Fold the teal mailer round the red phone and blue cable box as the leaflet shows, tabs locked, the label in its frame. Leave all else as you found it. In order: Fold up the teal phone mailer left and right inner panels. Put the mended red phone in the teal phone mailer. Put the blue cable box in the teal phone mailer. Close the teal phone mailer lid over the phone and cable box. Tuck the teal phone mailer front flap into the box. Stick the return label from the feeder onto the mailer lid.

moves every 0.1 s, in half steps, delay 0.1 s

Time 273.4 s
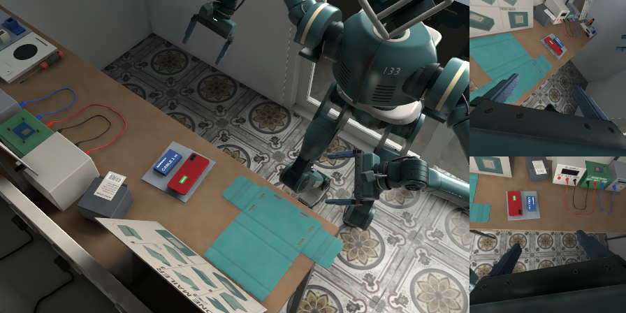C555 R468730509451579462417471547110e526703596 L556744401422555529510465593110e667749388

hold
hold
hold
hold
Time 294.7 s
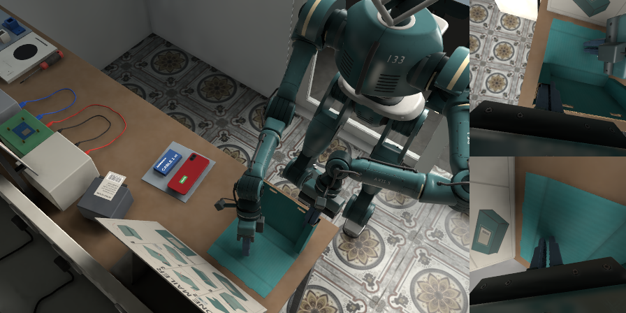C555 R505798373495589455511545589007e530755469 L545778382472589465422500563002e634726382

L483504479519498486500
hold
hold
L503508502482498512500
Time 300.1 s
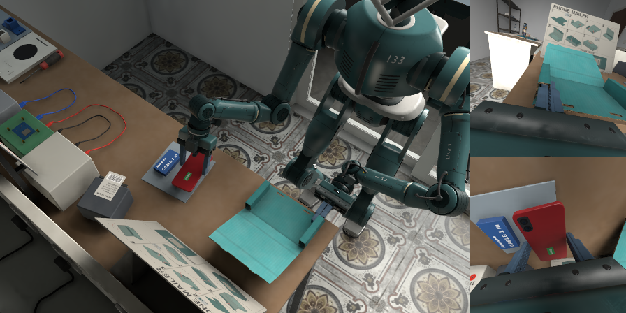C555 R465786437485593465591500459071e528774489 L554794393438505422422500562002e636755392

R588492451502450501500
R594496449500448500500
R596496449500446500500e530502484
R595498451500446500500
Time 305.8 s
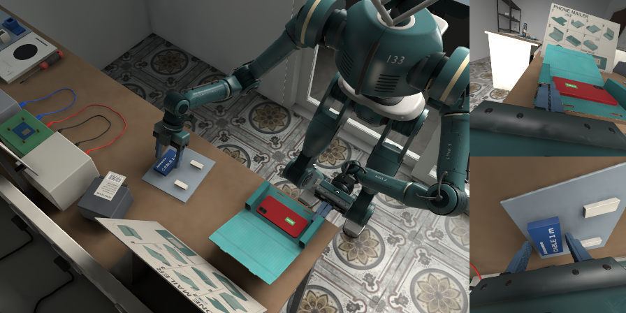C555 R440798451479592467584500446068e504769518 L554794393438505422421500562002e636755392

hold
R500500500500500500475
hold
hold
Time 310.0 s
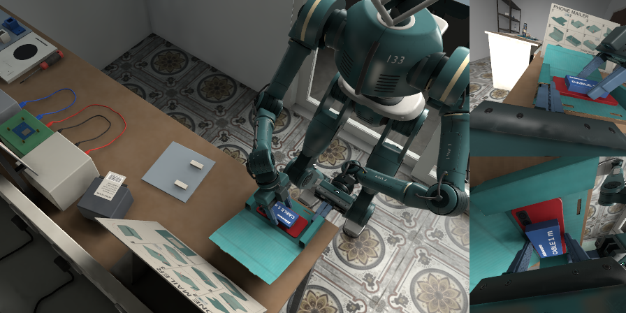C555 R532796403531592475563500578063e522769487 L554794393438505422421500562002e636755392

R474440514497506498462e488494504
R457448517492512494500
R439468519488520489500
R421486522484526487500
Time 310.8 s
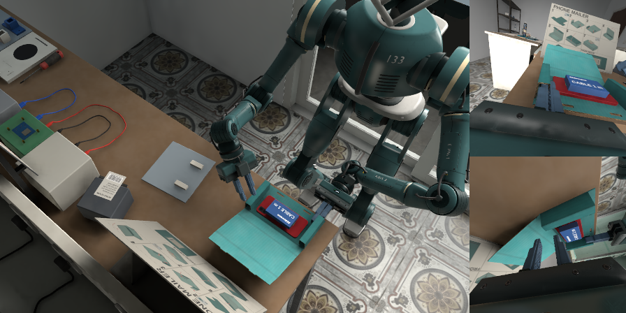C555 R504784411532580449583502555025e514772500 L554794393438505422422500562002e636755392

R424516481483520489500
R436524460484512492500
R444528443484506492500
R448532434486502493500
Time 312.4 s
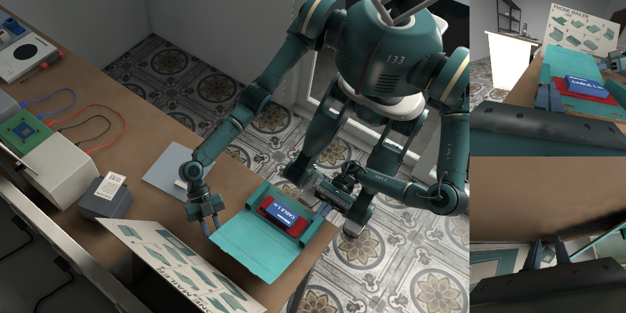C555 R485797381536560429589500545025e511749477 L554794393438505422421500562002e636755392

R524452528500482500500
R531456530500476500535
R538464530504468501500
R542472530509462501535
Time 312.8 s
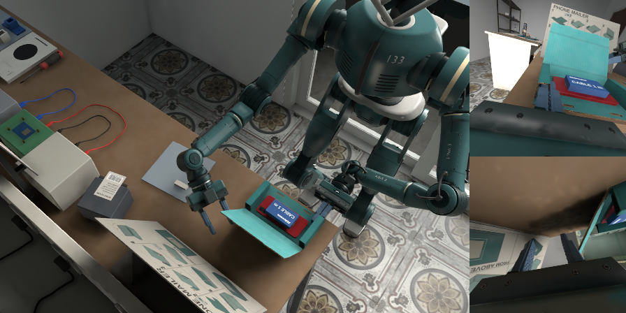C555 R490787387546561435582500558055e511755482 L554794393438505422422500562002e636755392

R542482528509460504500
R541492522512460508500
R543498504517470514500
R542502487521484519500
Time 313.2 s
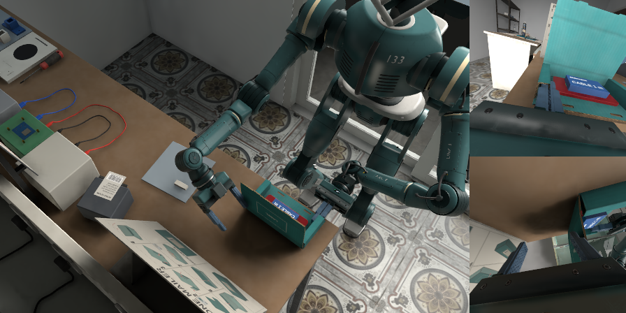C555 R498784393559568456561497579086e509749479 L554794394437505422422500563002e636755392

R541502474520496520500
R540498469520502520500
R538488468519506522500
R537480469519508522500
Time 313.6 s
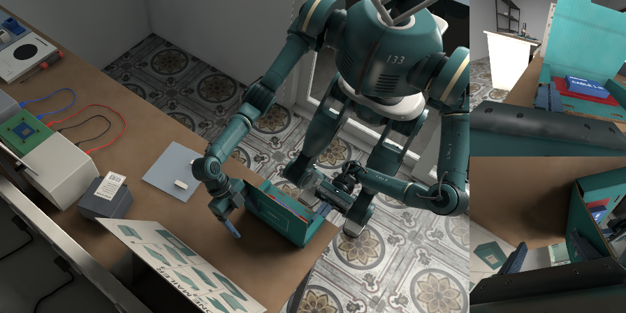C555 R507783388548582470559495580086e514744472 L554794394437505422422500563002e636754392

R534470474514506519500
R530464484512502515500
R529462493509500511500
R531464501507500507500
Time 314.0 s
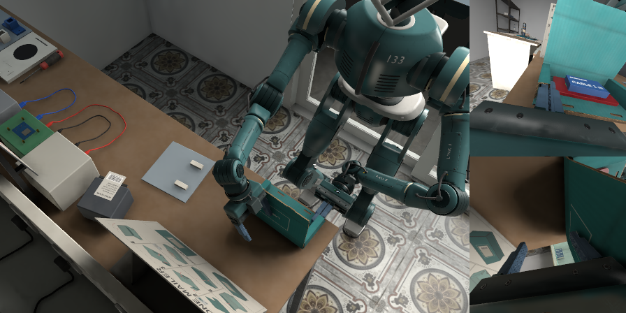C555 R514776383535591478562495578086e518739466 L554794394437505422422500563002e636755392

R531478518506500502500
R536496533507500497500
R532514543509500494500
R529526543511500491500
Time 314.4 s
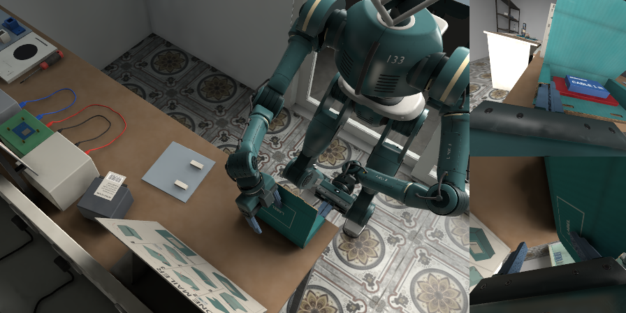C555 R521773388533593482562493578085e520743467 L554794394437505422422500563002e636755392

R524538540512500489500
R517546535515500488500
R515546524514498490500
R518540509511498491500
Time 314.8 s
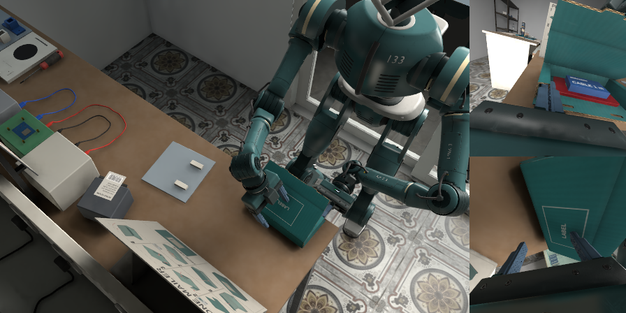C555 R526780396540591490562481576086e521751471 L554794394437506423423500563002e637754392

R523538498510500492497
R527534489509500494500
R523530491504500498500
R518526498496500502500
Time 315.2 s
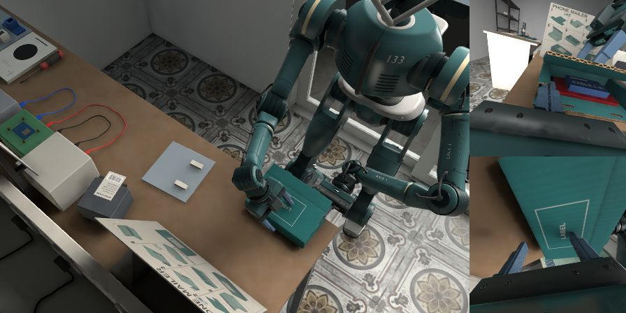C555 R531787396545589497560472575083e523751470 L554794394437505422422500563002e636754392

R514520507495502504500
R511512509494502506500
R506508506
hold
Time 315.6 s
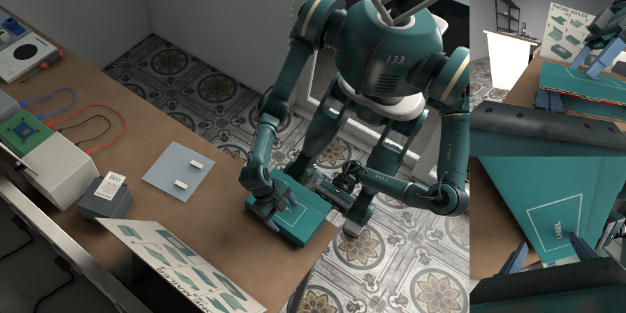C555 R534790397542590494561477576083e525756472 L554794394437506422422500563002e636755392

hold
R501504503501500498494 L499504497500498500510
R502504504502500497500 L501502498496498502507
R501506503 L500498500494500506500
L499494504494500506500
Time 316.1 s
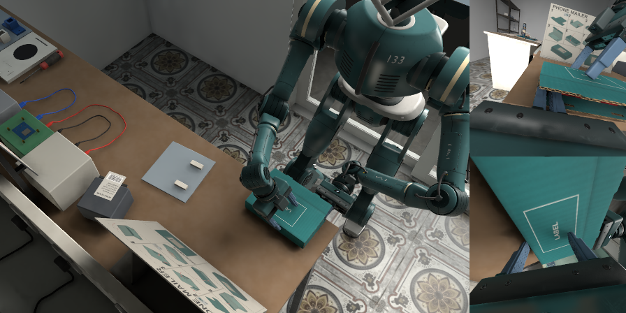C555 R535790398544590494561475575077e525757473 L555794394438504422422500562008e636755392

L512498515
L524498528
L530500534e524524514
L528500538501500498540e536534519
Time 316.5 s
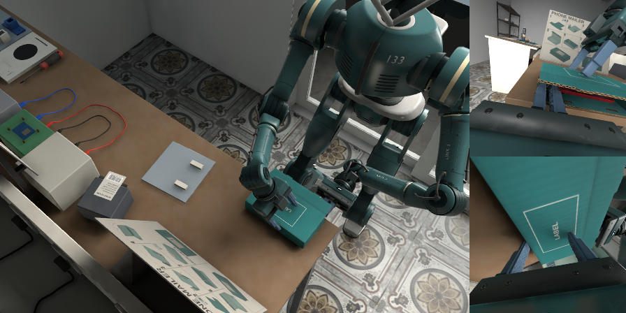C555 R535790398544590494561475575077e525757473 L558793398437500422422500563008e638758394

L527498547511500491540e537532520
L521492555524500482540e528522516
L509486547531500475540e508508506
L498484535536500471540e491494496
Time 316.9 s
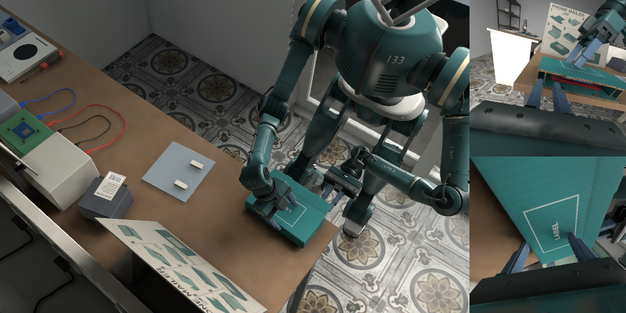C555 R535790398544590494561475575077e525757473 L563792409438517423422500562030e644763397

L491480528540500469540
L488476526541500467540
L487478523538500468540
L485480519536500471539e462482492
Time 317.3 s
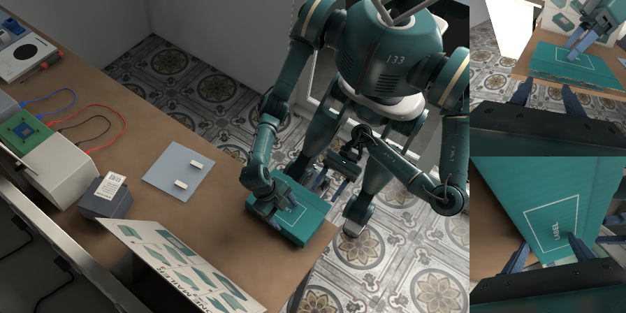C555 R535790398544590494561475575077e525757473 L561788415446549432422500562061e641761396

L481484504528500476500e464476488
L474492488520500484500
L476508482514500490500
L483522486509500494500
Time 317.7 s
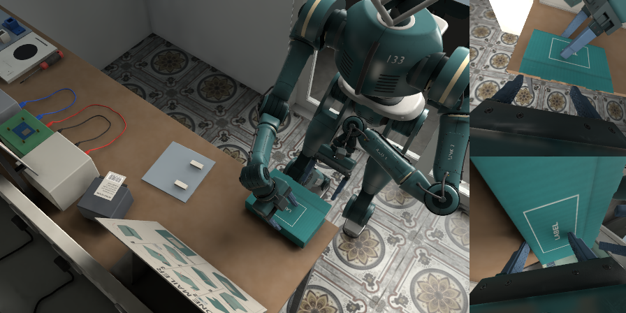C555 R535790398544590494561475575077e525757473 L557785416456571445422500562097e634757394

L489532491506500494500
L494540491505500496500
L493540488
L493536486
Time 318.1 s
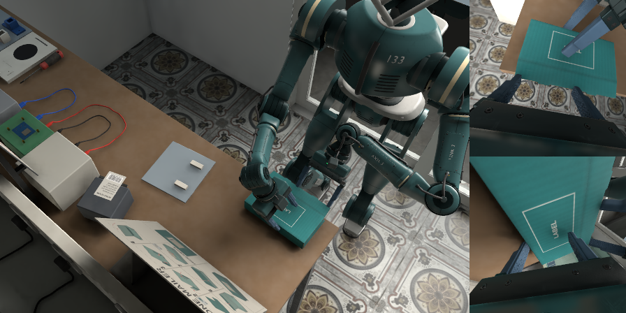C555 R534790398543590494561476575078e525757473 L555791414459576450422500563100e634758394

L489530483
L488522482
L487512479
L486504478
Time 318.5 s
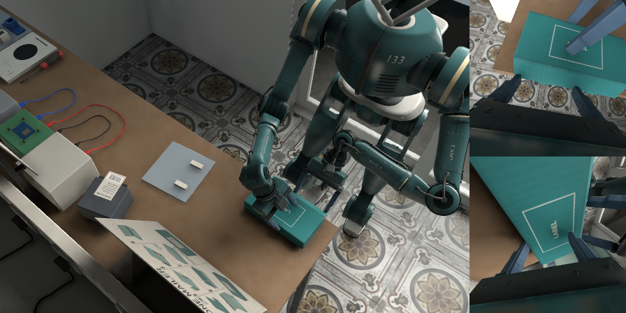C555 R534790398543590494561476575078e525758473 L553796412459576450422500563100e635759395

R503502502 L486496478500498500500
L484488477
L485488476
L485492476
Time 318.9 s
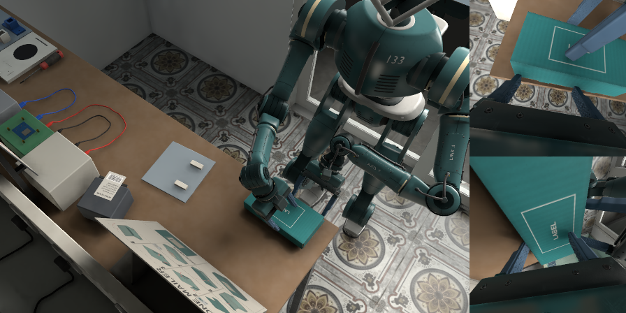C555 R534790397543590493561477575079e525758473 L551796409460578451422500563100e635758394

L487492479
hold
hold
hold
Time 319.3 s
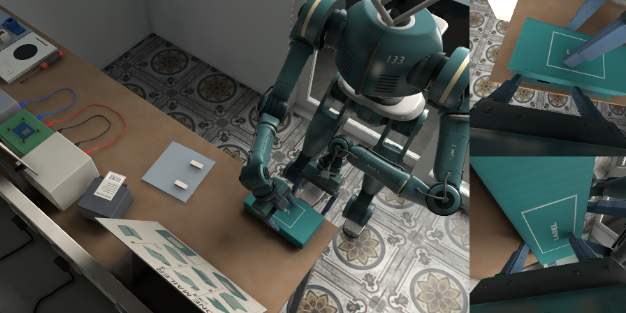C555 R534790397542590493562477575079e525757473 L549795408460578452423500563100e634757394

R507506507499498502500 L495504489
R507508507494498506500 L497510491
R507508507495498504500 L500510493
L502506497
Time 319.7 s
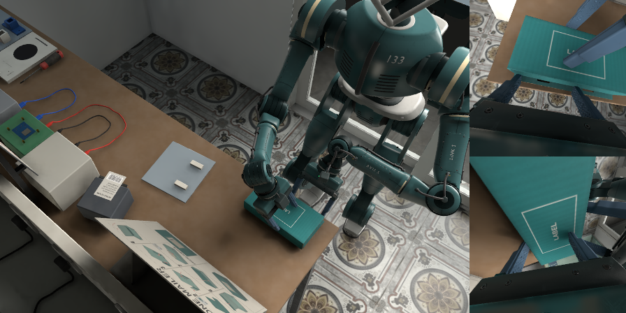C555 R534790398539591489562482576079e525760475 L549797408460578451423500563100e634757394

R505506503500500500500 L503502499
R503506502499500502500 L505502503
R503508502494500506500 L509500508
R502510501489500509500 L513496513
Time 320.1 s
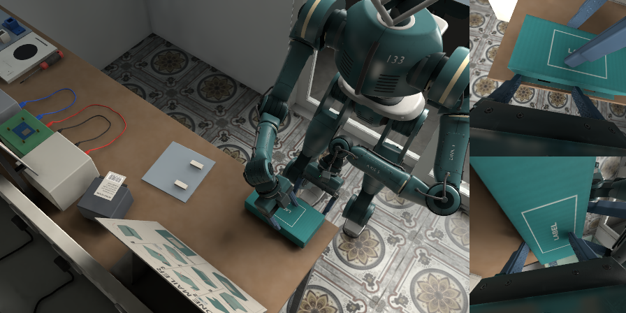C555 R535790398538592488562484577079e525761476 L551797409460577450422500562100e635758394

R501510503490500508500
R499512502498500503500 L503500502
R498510499505500496500
R497506498510500492500
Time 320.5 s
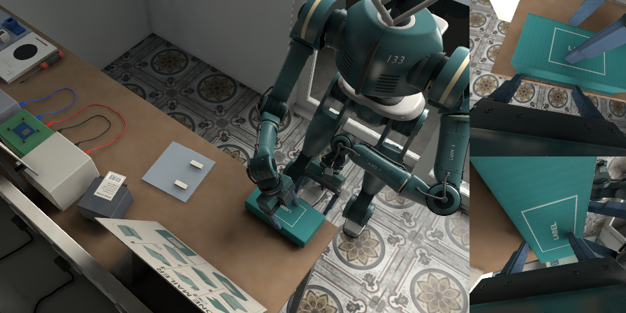C555 R535790398537592485562488577078e525762477 L552797410460577450422500562100e635759395

R496500495514500490500
R496496495514500490500
R498494496507500493500
hold
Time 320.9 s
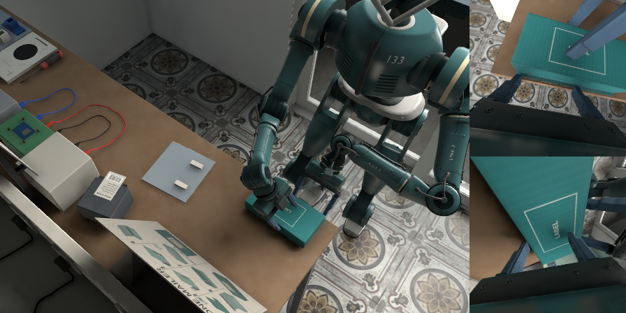C555 R534790398543590493561477576077e525758474 L552797410460577450422500562100e635759395

hold
hold
R469472506498500503460 L502480501500500500460
R438446514496500507460 L502462501500500500460
R417450527488498514460 L502458501498500499460
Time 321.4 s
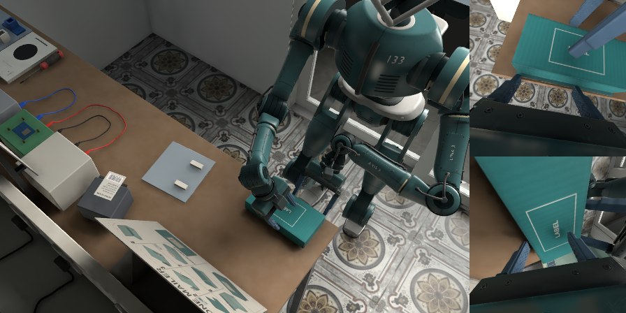C555 R532788398542590493561477576072e523757473 L552795410460577450422500562099e635758394

R408472537482496519463e429498556 L503462499500500500460
R400484546480496523500e419498576 L504466491500500500460
R396488551479496524500 L507472483497500501460
R397488549479496524500 L509480472497500501460
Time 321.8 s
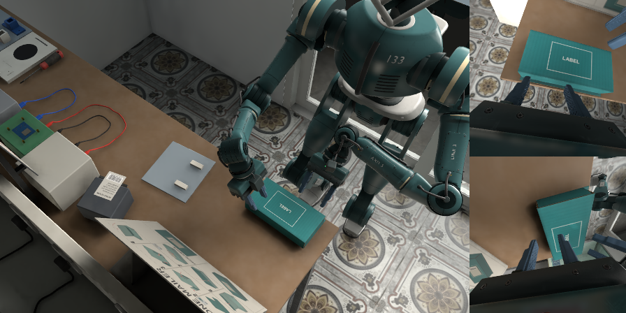C555 R508779407528594481561498579031e506756488 L553785409460576449422500562058e635754392

R395488550478496526500 L509486465499502502460
R395488550478496526500 L511490462498502503460
R395486550478498526500 L511492462496500502464
R395484550478498526500 L507496476
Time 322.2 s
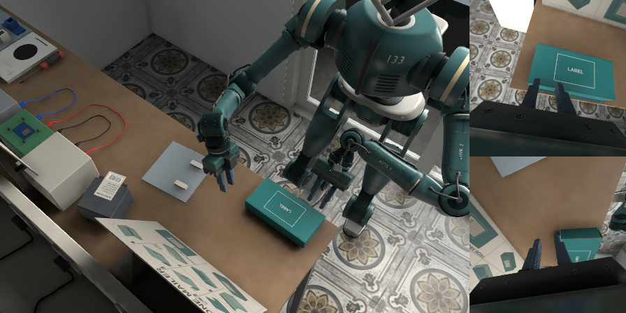C555 R488777417513594467557520579026e499757501 L555782402458575449422500563027e640751389

R396484548478496526500 L503500492500500500500
R396484548478496526500
R395484550478498526500
R396484551478498526500
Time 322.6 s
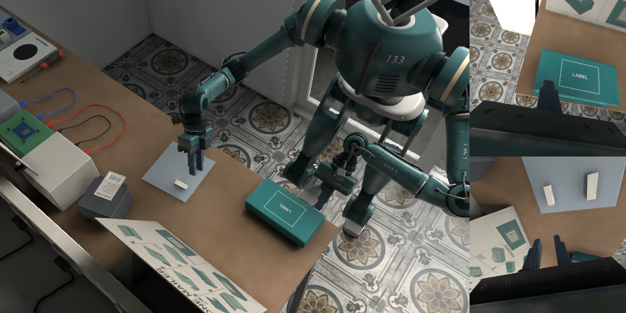C555 R464774428496587451549544575026e494756518 L556782399458574448422500563000e642750389

R396482551478498526500
R396482551478498526500
R395482550478498526500
R396482551480498527500
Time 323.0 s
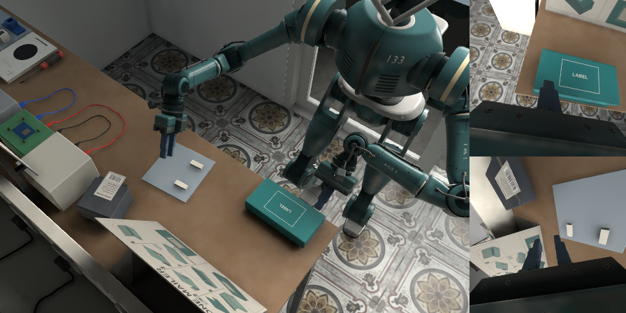C555 R441770439481575437536565567026e492755531 L556782399458574448422500563000e642750389

R403482548481498526500
R441488531487498516500
R482498509496500507500
hold
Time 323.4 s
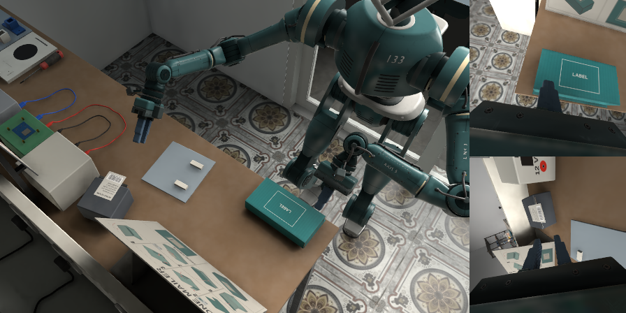C555 R422767448472562427523578558026e492754536 L556782399458574448422500563000e642750389

hold
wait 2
R501500498
R501500498
hold
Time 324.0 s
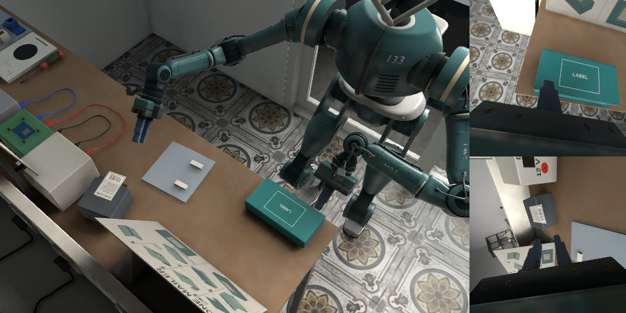C555 R422767448471562427523579557026e492754537 L556782399458574448422500563000e642750389

hold
B504498500
B514493500
B524488500
B526487500
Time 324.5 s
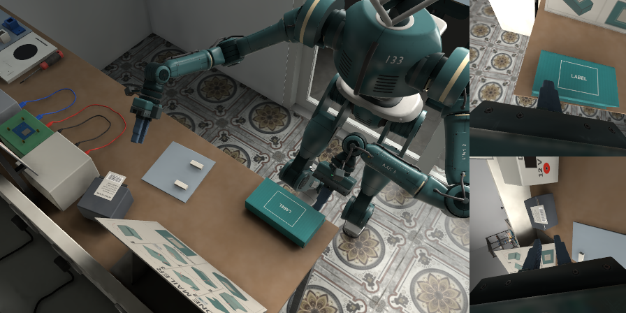C555 R420767447471561427522579557026e489754535 L554782398458574448422500563000e640750387

B518491501
hold
hold
hold
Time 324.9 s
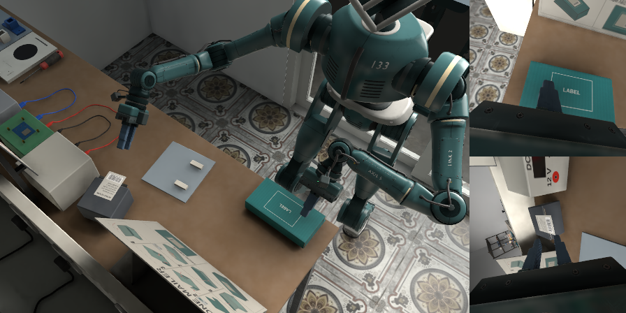C555 R411768443471562427523579557026e481754531 L545782394458575448422500563000e632750384

hold
hold
hold
R492520487488500504500
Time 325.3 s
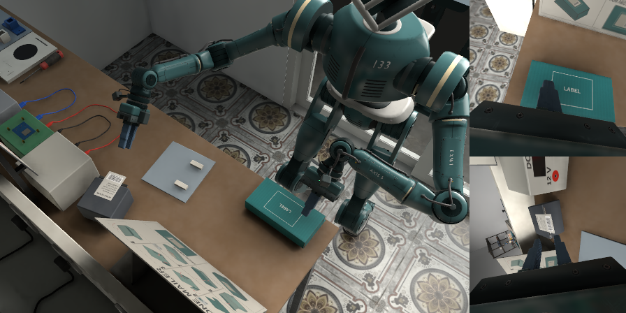C555 R412767443471562427523579557026e482754532 L546782395458574448422500563000e632750384

R483542475477500509500
R481550468473502511500
R479546470473502511500
R483542472477502509500
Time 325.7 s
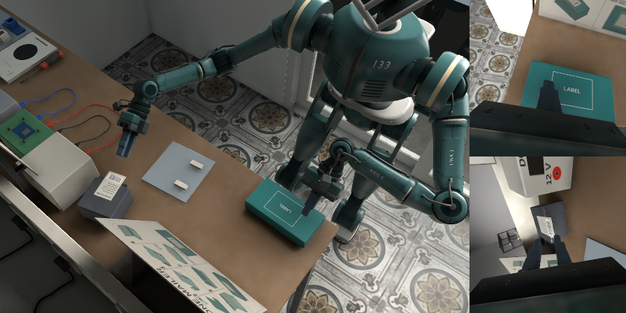C555 R409774438468549419518587546026e485760528 L546782395458574448422500563000e632750384

R483534475482502509500
R486522474488502507500
R486514474493502503500
R488506475
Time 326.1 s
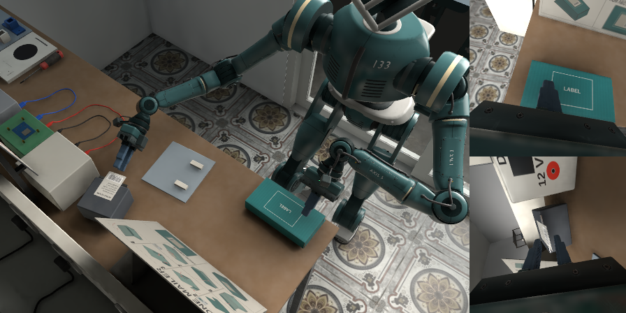C555 R406782432465535413513594533026e488764520 L546782395458574448422500563000e632750384

R491506477
R494502487
hold
hold
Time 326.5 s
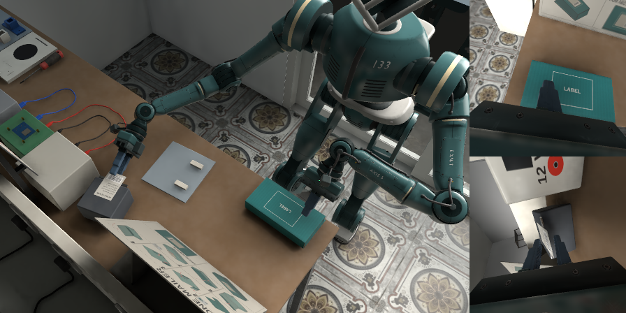C555 R404783427465534413512594531026e488762514 L546782394458574448422500563000e632750384

R500500500500500500474
hold
hold
hold
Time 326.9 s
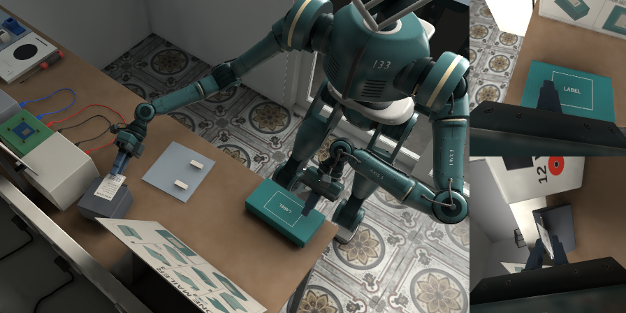C555 R404783427465534413512594532010e487762514 L546782395458574448422500563000e632750384

hold
hold
hold
hold
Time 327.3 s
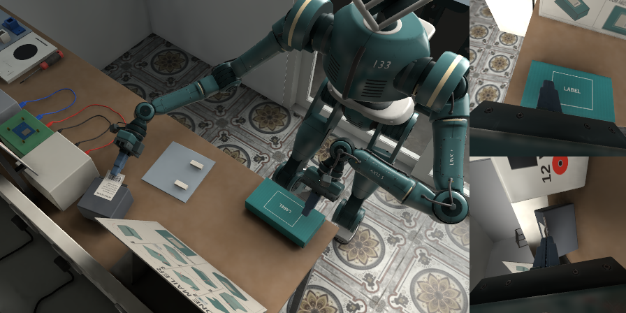C555 R404782427464533412512594530000e487762514 L546782395458574448422500563000e632750384

R502496504
R505482511
R511472524
R516474537
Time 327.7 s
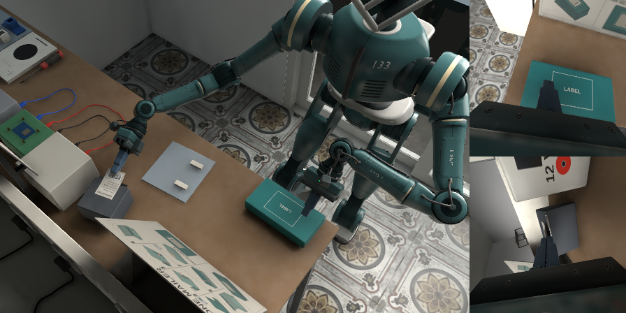C555 R405779428464534413512594531000e487762516 L546782394458574448422500563000e632750384

R522478550
R528482559500498500500
R537484556500494500500
R549488542500490500500
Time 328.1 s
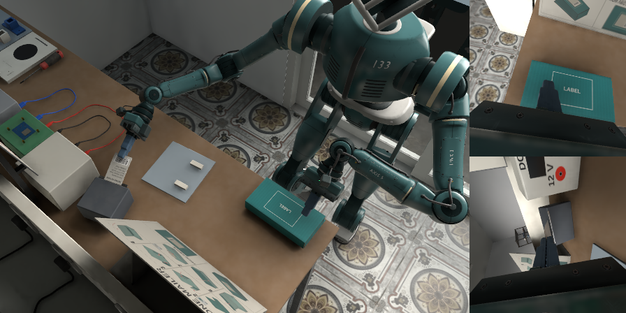C555 R411774442465534413512594532000e490766533 L546782395458574448422500563000e632750384

R566492520500482500500
R586498497500472500500
R602502477500466500500
R613506464500460500500
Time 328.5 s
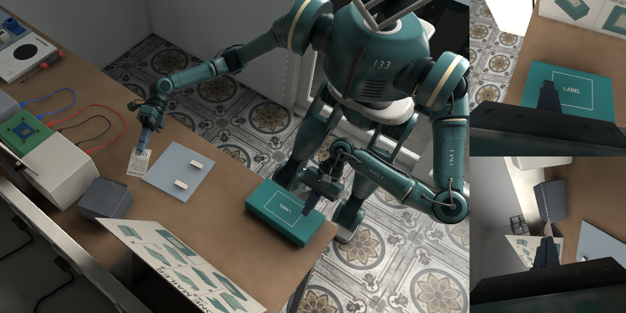C555 R429774442482534408506594534000e495768541 L546782394458574448422500563000e632750384

R618506460500458500500
R618506460500458500500
R618506460500458500500
R619508462500458500500
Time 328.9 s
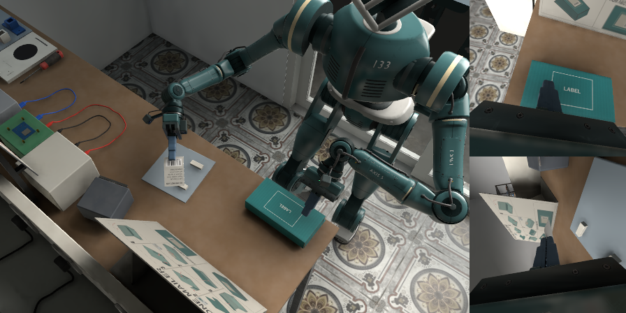C555 R452775435508535407497594534000e497770541 L546782395458574448422500563000e632750384

R617506465500460500500
R616506467500460500500
R616506467500458500500
R616506467500458500500
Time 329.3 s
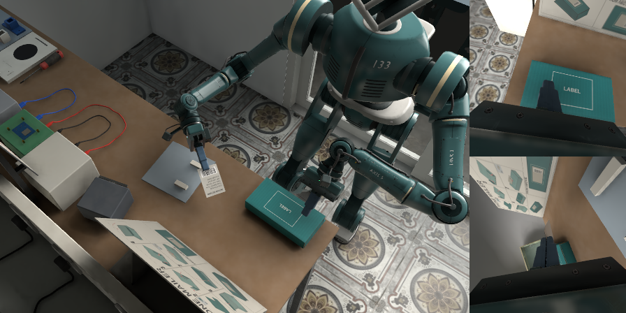C555 R478776427536534413486594532000e499773537 L546782395458574448422500563000e632750384

R616506467500460500500
R613506467501462498500
R610508468500462500500
R602510469500466500500
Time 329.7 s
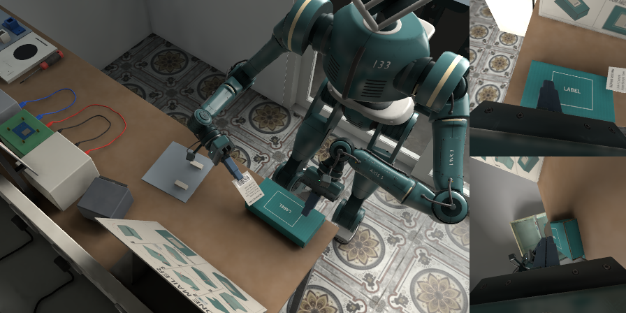C555 R504777420561534428478594526000e500775527 L546782395458574448422500563000e632750384

R590512469500472500500
R577514467500480500500
R561518466500490500500
R550520468500496500500
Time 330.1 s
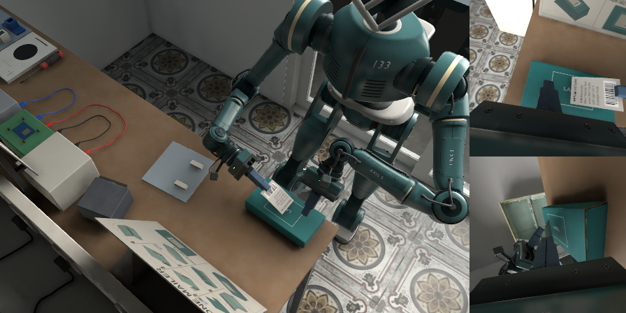C555 R523780413573534441473594521000e503777516 L546782394458574448422500563000e632750384

R528514480
hold
R498500499
hold
hold
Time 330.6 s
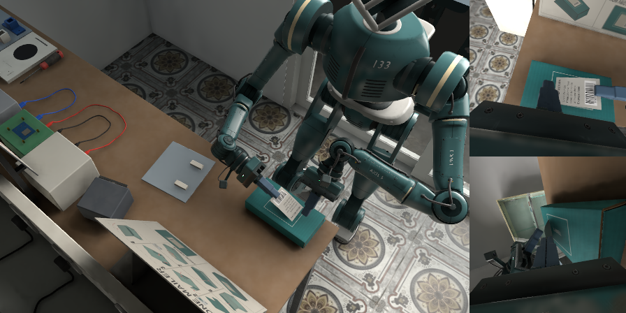C555 R528782409574534442473594521000e506779512 L546782395458574448422500563000e632750384

hold
R499500502
hold
R499498502
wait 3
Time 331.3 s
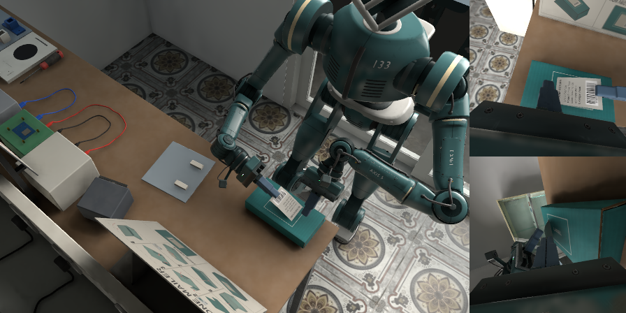C555 R528782409574534442473594521000e506779513 L546782395458574448422500563000e632750384

R499502494500502500500 L491502503
R498506492 L481504507
R496512495500502500500 L477504509
R494518501 L477504509
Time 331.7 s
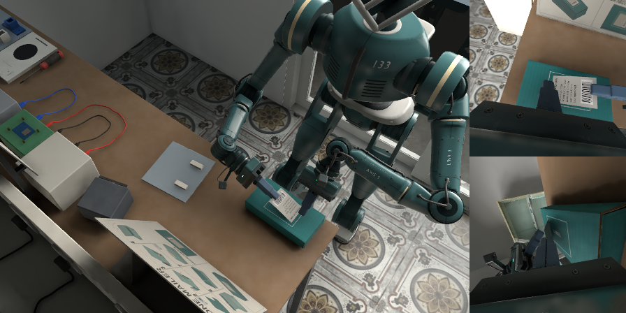C555 R528783408573534441473594521000e506779512 L543783395458574448422500563000e630751384

R495522504 L478504507500498500500
R495522504 L479504506
R496514502 L488502504
L496500502
